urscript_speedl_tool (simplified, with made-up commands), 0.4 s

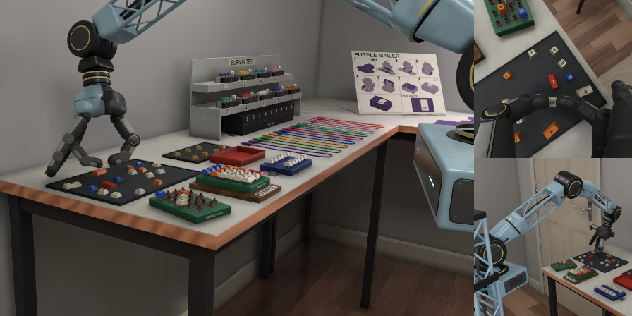R -273 302 1107, 17 93 -33, -91 2 -41, 11, tips 0 -19 157, 30 111 168, 0 15 160, -30 110 169. Camera 340, 1 24 97, 100 -4 0

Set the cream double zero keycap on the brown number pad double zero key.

speedl(in_tool([0.184, -0.114, 0.064, 0.05, 0.00, -0.28]), a=5)
rq_move(255)
set_thumb([0.000, 0.000, 0.000])
set_index([0.000, 0.000, 0.000])
set_middle([0.000, 0.000, 0.000])
set_ring([0.000, 0.000, 0.000])
